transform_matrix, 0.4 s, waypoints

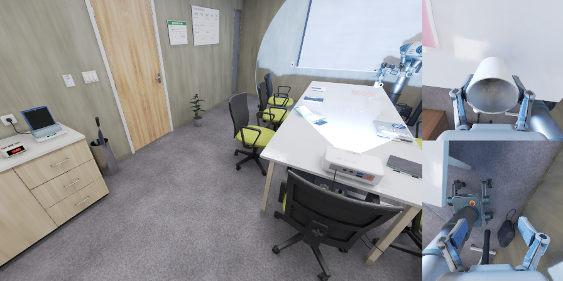R 221 -227 127, 1 0 -100, 0 -100 0, 96. L 438 201 98, 0 0 -100, -25 -97 0, 73. Base. Camera 2473 3634 853, 19 -84 -51, -98 -21 -3
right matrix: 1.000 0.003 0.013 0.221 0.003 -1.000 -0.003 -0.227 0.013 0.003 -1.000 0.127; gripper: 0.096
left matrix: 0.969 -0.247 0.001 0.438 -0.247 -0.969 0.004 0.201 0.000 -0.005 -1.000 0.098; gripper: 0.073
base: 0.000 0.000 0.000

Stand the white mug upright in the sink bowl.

right matrix: 1.000 0.006 0.009 0.221 0.006 -1.000 -0.006 -0.228 0.008 0.006 -1.000 0.127
left matrix: 0.999 -0.048 -0.008 0.408 -0.048 -0.999 0.003 0.174 -0.008 -0.003 -1.000 0.109; gripper: 0.058
